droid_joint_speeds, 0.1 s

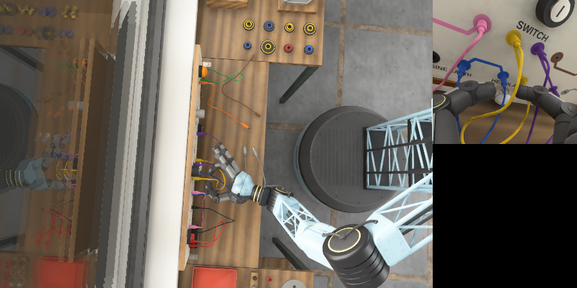R joints -38 86 -17 97 48 -66 80, 815 128 110, 93 -27 -23, -17 -91 39, 24, tips 0 -25 158, 30 125 157, 0 23 160, -30 124 157. Torso joints 806. Base. Camera 792 120 1467, 0 -9 -100, -100 -3 1

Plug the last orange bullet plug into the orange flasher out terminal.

[0.10, 0.13, -0.03, -0.13, -0.08, 0.01, 0.04, 0.87, 0.000, 0.042, -0.003, 0.000, 0.000, 0.000, 0.000, -0.041, 0.001, 0.000, 0.000, 0.000, -0.001, 0.000, 0.000, 0.00]
